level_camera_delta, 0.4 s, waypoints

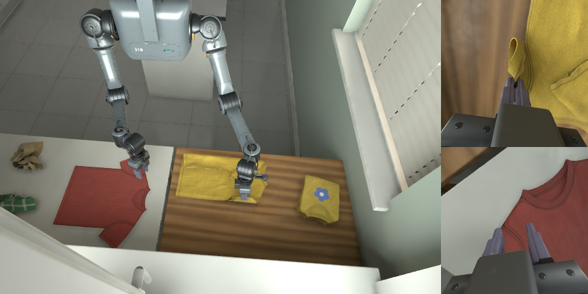R -316 1247 634, -1 99 -17, -43 -16 -89, 40. L 172 1250 522, 6 98 -20, 9 19 98, 5. Base. Camera 2093, 4 84 53, 100 -5 0

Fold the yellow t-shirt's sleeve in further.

R500500500 L450499470500509500502 B500500542
